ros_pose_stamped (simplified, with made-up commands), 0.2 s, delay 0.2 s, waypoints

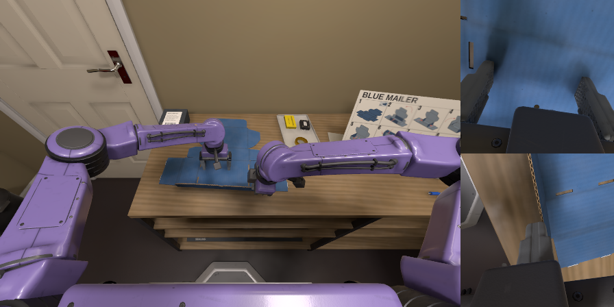R 391 -88 102, 20 9 -98, 98 -8 19, 0. L 533 58 15, 1 0 -100, -2 -100 0, 94. Base. Head 0 52. Camera 122 0 624, 62 0 -79, 0 -100 0
right_pose: {position: {x: 0.3914, y: -0.0881, z: 0.1022}, orientation: {x: 0.727, y: 0.678, z: 0.105, w: 0.033}}
right_gripper: {position: 0.0000}
left_pose: {position: {x: 0.5326, y: 0.0576, z: 0.0148}, orientation: {x: -1.000, y: 0.008, z: -0.004, w: 0.001}}
left_gripper: {position: 0.0935}
base: {forward: 0.0000, left: 0.0000, turn_left: 0.000}
head: {pan: -0.001, tilt: 0.907}

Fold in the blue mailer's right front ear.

right_pose: {position: {x: 0.3769, y: -0.1221, z: 0.0421}, orientation: {x: 0.724, y: 0.677, z: 0.089, w: 0.094}}
left_pose: {position: {x: 0.5323, y: 0.0588, z: 0.0047}, orientation: {x: -1.000, y: 0.010, z: -0.002, w: 0.009}}
left_gripper: {position: 0.0940}
base: {forward: -0.0001, left: 0.0000, turn_left: 0.001}
